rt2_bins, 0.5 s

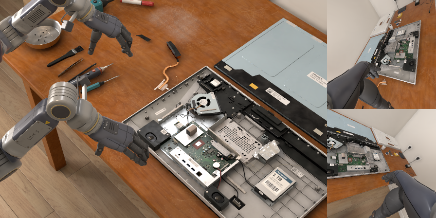R 463 54 249, 0 0 -100, 100 0 0, 96, tips 15 -12 123, 21 106 124, 4 106 125, -13 107 122, -28 104 102. L 390 406 264, 0 0 -100, -100 0 0, 92, tips 15 12 123, 19 -106 124, 4 -85 123, -13 -92 122, -28 -98 105. Camera 660 -754 1363, -7 65 -76, 100 7 -3

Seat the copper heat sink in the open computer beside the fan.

0 128 128 128 128 128 128 0 128 128 128 128 128 128 128 128 128 128 128 128 128 128 128 128 128 128 128 128 128 65 128 128 128 127 128 128 129 143 100 130 148 90 132 161 89
